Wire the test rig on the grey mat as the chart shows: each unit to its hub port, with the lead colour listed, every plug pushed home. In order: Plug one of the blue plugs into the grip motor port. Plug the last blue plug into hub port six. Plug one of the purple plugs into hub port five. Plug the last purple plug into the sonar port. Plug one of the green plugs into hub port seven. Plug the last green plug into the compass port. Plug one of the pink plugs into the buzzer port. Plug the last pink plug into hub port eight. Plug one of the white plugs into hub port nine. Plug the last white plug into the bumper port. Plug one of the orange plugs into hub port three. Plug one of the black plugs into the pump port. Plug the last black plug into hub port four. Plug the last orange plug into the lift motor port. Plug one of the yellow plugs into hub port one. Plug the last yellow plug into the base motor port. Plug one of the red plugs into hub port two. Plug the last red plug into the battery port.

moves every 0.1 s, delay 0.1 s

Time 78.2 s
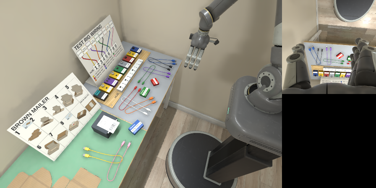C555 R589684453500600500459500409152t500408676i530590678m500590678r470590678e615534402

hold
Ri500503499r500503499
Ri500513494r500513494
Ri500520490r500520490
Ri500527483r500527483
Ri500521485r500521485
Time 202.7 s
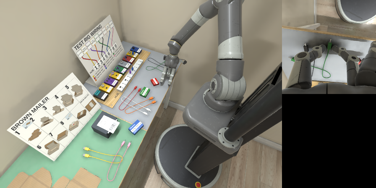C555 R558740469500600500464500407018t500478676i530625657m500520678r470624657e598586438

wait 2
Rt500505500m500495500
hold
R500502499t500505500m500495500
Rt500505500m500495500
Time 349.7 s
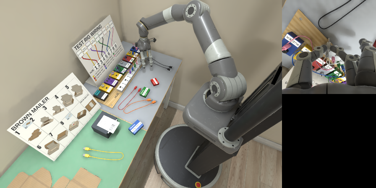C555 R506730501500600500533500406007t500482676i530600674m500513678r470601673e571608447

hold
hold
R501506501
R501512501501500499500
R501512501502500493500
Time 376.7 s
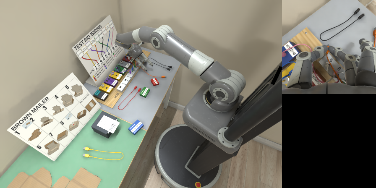C555 R509731503554582519532500405000t500485674i530600674m500507675r470600674e533623429

Rm500498500
R499502499500500499500t500502502i500525483m500501503r500525483
hold
Rt500503501m500499502
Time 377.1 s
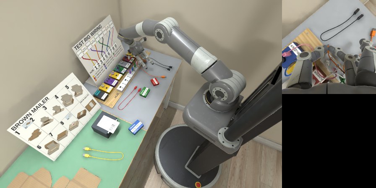C555 R509729502551584517533500405000t500486676i530614666m500508677r470614666e533622429

R500500501t500505500m500498500
Rt500504499i500501499m500495498r500501499
Rt500506497i500497503m500491496r500495504
Rt500506497i500493506m500490496r500492507
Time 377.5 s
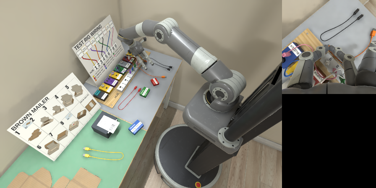C555 R509729503552584517532500405000t500488676i530623659m500508678r470624658e533622429

Ri500492506r500492506
Ri500493506r500492506
Ri500495504r500493505
Ri500494504r500492505
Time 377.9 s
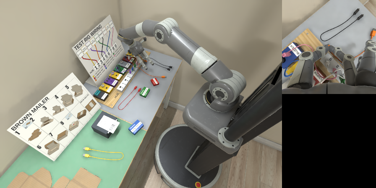C555 R509729503551584517532500405000t500489676i530614666m500507678r470614666e533622429

R503498499498501507500t500503498i500497502m500495497r500497502
R506495498495502518500t500496499i500505496m500504499r500506495
R509492498493502524500t500490500i500511491m500512500r500514489
R510492497492502526500t500489500i500511491m500514500r500514489
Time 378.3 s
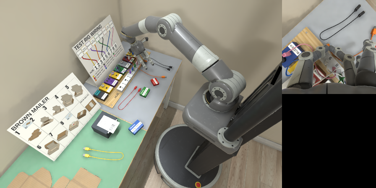C555 R510728502537592512531500405000t500487675i530614666m500509677r470613666e545609434

R508493497492502526500i500509492
R507493497493502524500
R505495499495501517500
R502498500
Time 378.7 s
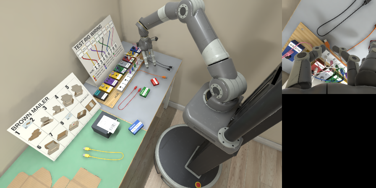C555 R513725501504600502528501404021t500477676i530624657m500522678r470624657e566599440

hold
hold
hold
R497509500500490499500
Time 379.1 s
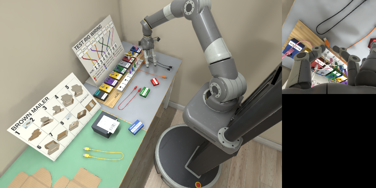C555 R513725501500600500528500404022t500477676i530624657m500522678r470624657e567599441

R493518500500480498500e506521514
R493521499500479498500e520528521
R497518501501483499500e526529522
R498513501501491500500e519523516
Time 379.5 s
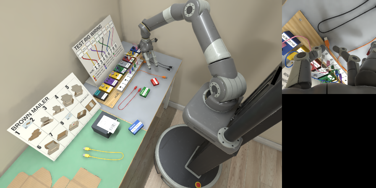C555 R511733500503600501552499415022t500477676i530624657m500522678r470624657e573609448

R498511501e509514508
R499510500e502509504
R500509500
hold
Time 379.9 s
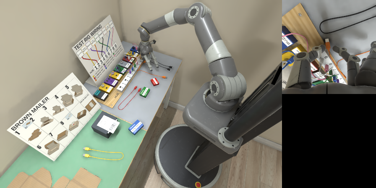C555 R510737501503600501556500417022t500477676i530624657m500522678r470624657e575614451

R500502500
hold
hold
R500500500500499500500t500503500m500497500
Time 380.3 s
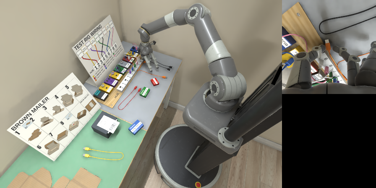C555 R510738501502600501556500417022t500477676i530624657m500522678r470624657e575615451

Rt500504500m500496500
Rt500504500
Rt500505500m500496500
R500500499t500505500m500496500
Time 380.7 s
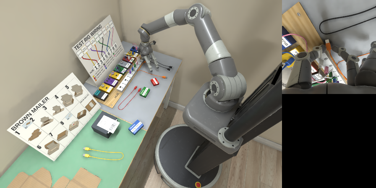C555 R510738501502600502557500418016t500479676i530624657m500518678r470624657e575615451

Rt500505500m500496500
Rt500502499i500499501m500497499r500499501
Rt500505497i500496504m500493497r500494505
Ri500493506r500493506
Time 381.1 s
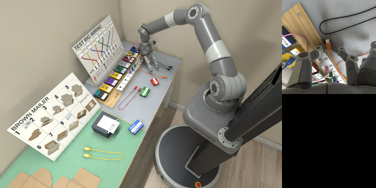C555 R510738501502600502557500418014t500480677i530624657m500517678r470624657e575614451

Rt500507498i500492506m500493498r500492506
Ri500492506r500492506
Ri500492506r500492506
Ri500492505r500492505
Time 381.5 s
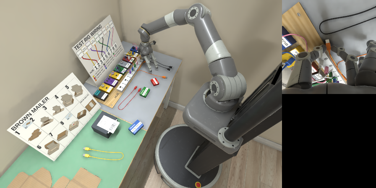C555 R510738501502600502557500418012t500480676i530615664m500516678r470614665e575615451

Ri500492505r500492505
Ri500492505r500492505
Ri500494504r500493504
Ri500494504
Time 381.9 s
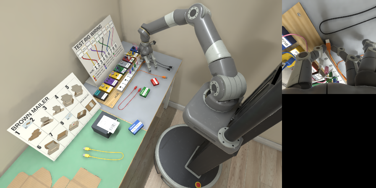C555 R510738501502600502557500418012t500480676i530605671m500516678r470604672e575615451

hold
hold
R502497498500501500500t500508497i500497501m500492497r500497501
R505494497500504500500i500497501m500491496r500496502
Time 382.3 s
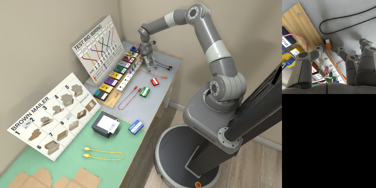C555 R511738501502600502556500417012t500480676i530600674m500516678r470601673e576614451

R510492492499515501500t500509497i500497501r500496502
R515493488499526502500t500508497i500497501r500497502
R517496487499531502500
R516500487499532501500
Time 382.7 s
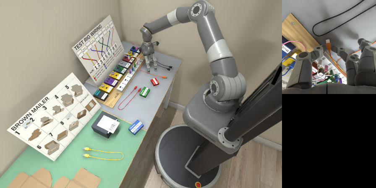C555 R516735497501600501531500405011t500482676i530596675m500516678r470596675e580607449

R514504488500529500500
R510507490500524500500
R506510494499513500500
R502510498
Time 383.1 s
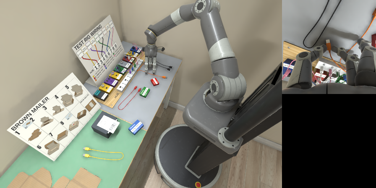C555 R521738492500600500491500400011t500482676i530595676m500516678r470596676e581604448

R500506500500500499500t500506498i500499501m500491497r500499500
R500502500t500503499i500502499m500495498r500502499
R500500500500500500500i500507497m500496499r500507496
Ri500510495r500510495
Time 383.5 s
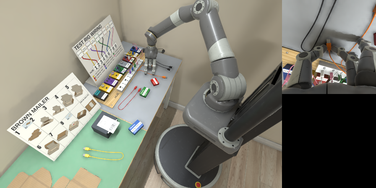C555 R521740492501600500490500401011t500482676i530596675m500516678r470596676e580605448

Ri500509495r500509495
Rt500502500i500507496r500507496
Rt500499500i500511493m500499499r500510493
Rt500495500i500514490m500504500r500516489
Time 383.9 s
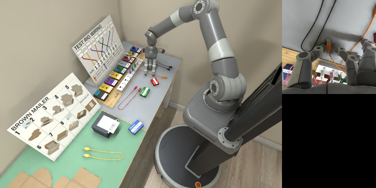C555 R521740492500600500490500401012t500482676i530607670m500517678r470607670e580605448

Rt500494500i500514489m500506500r500516488
Rt500494500i500511492r500510492
Rt500497500
hold
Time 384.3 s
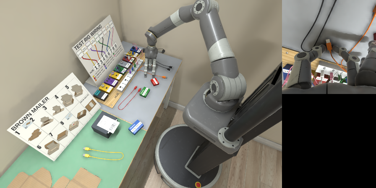C555 R521740492500600500490500401023t500476676i530624658m500522678r470623658e580605448

hold
hold
hold
R499499500498495493500
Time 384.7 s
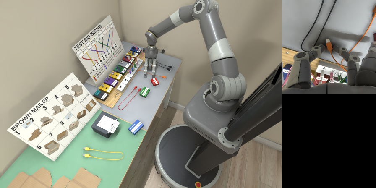C555 R521740492500600500490500401024t500475676i530625657m500523678r470624657e580605448

R498498500496491487500
R496499499495490484500
R497499499496490482500
R497500499498490482500
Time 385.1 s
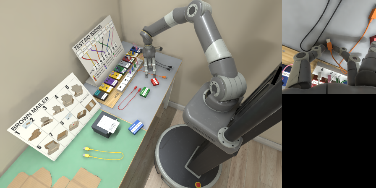C555 R521739492519598495502495400024t500475676i530625657m500523678r470624657e566611447

R497500498499491481500
R497501498501492480500
R497502498502493481500
R497503498503495483500
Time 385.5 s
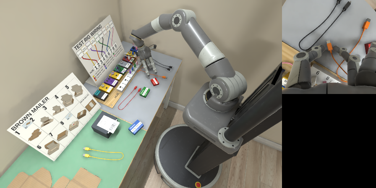C555 R521739492546589499513492401024t500476676i530625657m500523678r470624657e549620441

R498504498503496485500
R499503498502497491500
R500502499
hold
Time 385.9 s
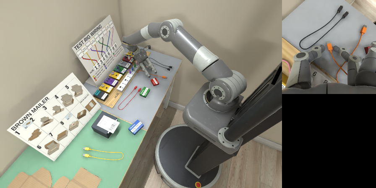C555 R520739491560580505517493402024t500475676i530625657m500523678r470624657e541626437

hold
Rt500502500m500498500
Rt500504500m500495500
hold
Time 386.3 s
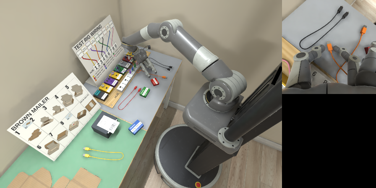C555 R520739491560580505518493402023t500476676i530625657m500522678r470624657e541626437

R501502498t500505500m500495500
Rt500505500m500495500
Rt500505500m500495500
Rt500505500m500495500
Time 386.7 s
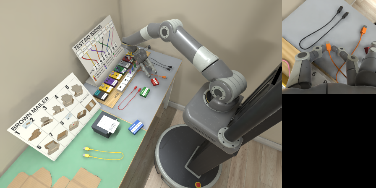C555 R520739491560580506518494402014t500479676i530625657m500516678r470624657e541626437

R500502499t500503499i500499501m500496498r500499501
Rt500505498i500495504m500493497r500494505
Ri500493506r500493506
Rt500507498i500493506m500492498r500492506
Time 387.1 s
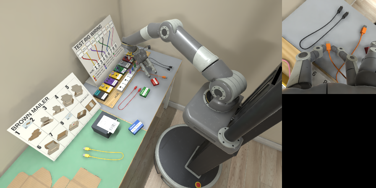C555 R520739491560580506518494402011t500480676i530621660m500515678r470621660e541626437

Ri500492506r500492506
Ri500492506r500492506
Ri500493505m500493497r500492505
Ri500493504r500492505
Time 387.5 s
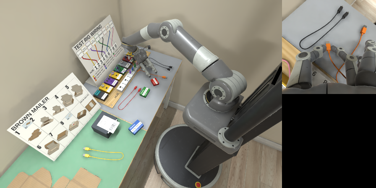C555 R520739491560580506518494402011t500480676i530612667m500514678r470611667e541626437

Rr500492505
Ri500496503r500493504
Ri500494503
Ri500496502
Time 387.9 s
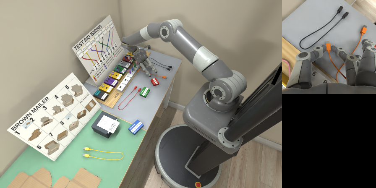C555 R520739491560580505518493402011t500480676i530606671m500514678r470603672e541626437

R501501499t500507497i500499500m500491496
R503491496500500504500t500514495m500481492r500501499
R505478493500499509500t500522490i500500499m500470484r500501500e527459506
R508464489499499514500t500524488i500496502m500466481r500498501e546443507
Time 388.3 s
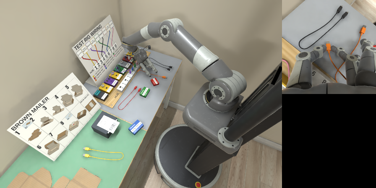C555 R521737490557582506518494402009t500481676i530603672m500514678r470602673e546617438

R509457486499499518500i500494503r500495503e555436502
R505455483499500521500t500523489i500494503r500494503
R499457478498503522500m500465481r500495502
R486470473496508522500i500497501
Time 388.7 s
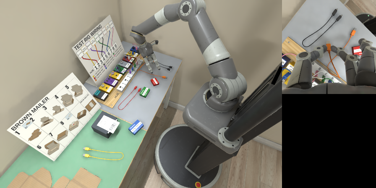C555 R523719483532595505520499402008t500483675i530597675m500514678r470598675e570591436

R472485468494513521500
R463495465494516520500
R460499464495516520500
R460500464497516521500
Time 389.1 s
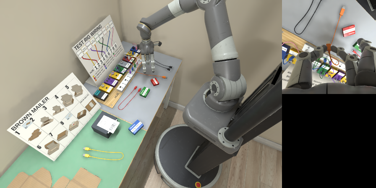C555 R510713468502600496501496400008t500483675i530595676m500514678r470595676e580584435

R460500464498516521500
R460501465499515521500
R460501467500515520500
R465501474500514517500
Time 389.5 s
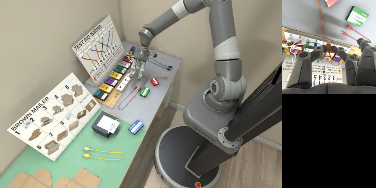C555 R492713453471596498479492403008t500483675i530595676m500514678r470595676e581580431

R471501484501512514500
R477502493501510511500
R482503499501508509500
R486511501501506506500
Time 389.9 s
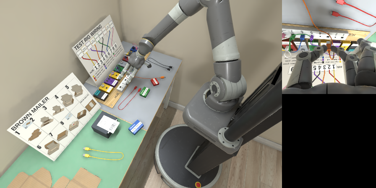C555 R480713447454589506464487407008t500483675i530595676m500514678r470595676e573577426

R488521502501505504500
R491526502501503503500
R495524501
R499516501
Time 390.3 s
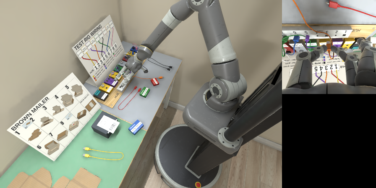C555 R475722447450586509460486410008t500483675i530595676m500514678r470595676e563582426

Rt500521490i500499501m500467482r500499501
R501501500t500516494i500498501m500474488r500497501
Rt500510496i500496502m500482493r500496502
Ri500498501m500483493r500498501
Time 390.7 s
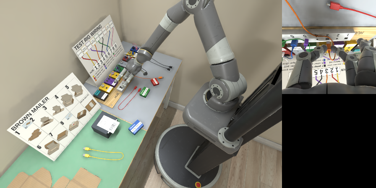C555 R475725447449586509460486410009t500482676i530594676m500514678r470593677e561583426

Ri500501500
R500502500501500500500r500501499
R500508500502500501500
R500511499502499501500
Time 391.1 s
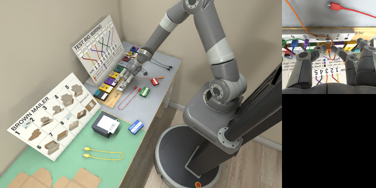C555 R475726448449585510460487409009t500482676i530594677m500514678r470592677e559583425

R501511500
R501507500
hold
Rt500513495m500479491r500502500
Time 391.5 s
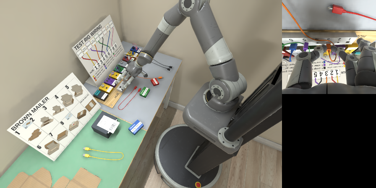C555 R475730447448585511461488409009t500482676i530594677m500514678r470593676e557585425

R500502500t500515494m500476489
Rt500518493m500473487
R500503500t500521490m500468483
R500506500t500523489m500465480
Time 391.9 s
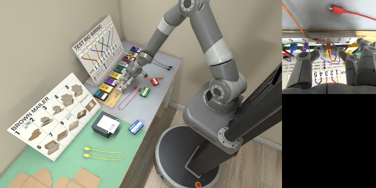C555 R475730448448585511461488409009t500482676i530594677m500514678r470595676e557585425

R500509500r500499500
R501510499m500465481
R501510499t500522490
R501508499
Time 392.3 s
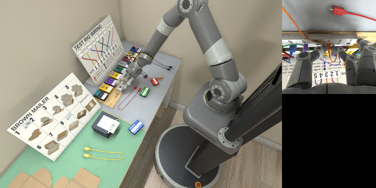C555 R475732448448585511461488409008t500483675i530594677m500514678r470594676e555586425

hold
hold
R501503499
R501500499t500517493m500473487
